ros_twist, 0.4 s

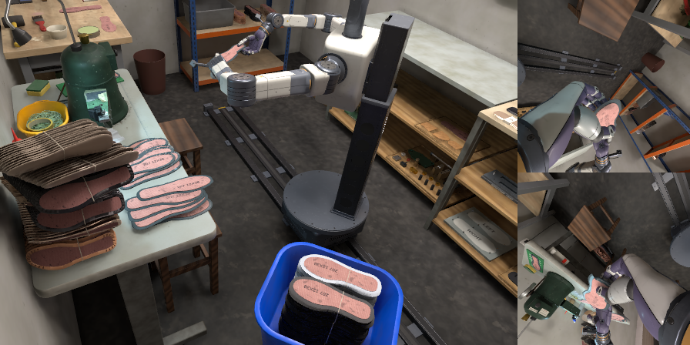R 598 -99 909, 43 90 1, 7 -2 -100, 0, tips 15 40 124, 20 55 125, 4 53 124, -13 50 121, -28 51 110. L 602 104 911, 44 -89 13, -12 8 99, 47, tips 15 -16 124, 21 -77 126, 4 -78 125, -12 -78 122, -28 -81 109. Base. Camera -269 1544 1706, 30 -70 -65, -89 -44 6

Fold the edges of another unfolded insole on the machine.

right_twist: {linear: {x: -0.013, y: 0.017, z: 0.001}, angular: {x: 0.00, y: -0.02, z: 0.14}}
right_gripper: {position: 0.000}
right_thumb: {thumb_x: 0.000, thumb_y: 0.000, thumb_z: 0.000}
right_index: {index_x: 0.000, index_y: 0.000, index_z: 0.000}
right_middle: {middle_x: 0.000, middle_y: 0.000, middle_z: 0.000}
right_ring: {ring_x: 0.000, ring_y: 0.000, ring_z: 0.000}
right_little: {little_x: 0.000, little_y: 0.000, little_z: 0.000}
left_twist: {linear: {x: -0.063, y: 0.124, z: -0.019}, angular: {x: 0.00, y: 0.00, z: -0.01}}
left_gripper: {position: 0.047}
left_thumb: {thumb_x: 0.000, thumb_y: 0.000, thumb_z: 0.000}
left_index: {index_x: 0.000, index_y: 0.000, index_z: 0.000}
left_middle: {middle_x: 0.000, middle_y: 0.000, middle_z: 0.000}
left_ring: {ring_x: 0.000, ring_y: 0.000, ring_z: 0.000}
left_little: {little_x: 0.000, little_y: 0.000, little_z: 0.000}
cmd_vel: {linear: {x: 0.000, y: 0.000}, angular: {z: 0.000}}
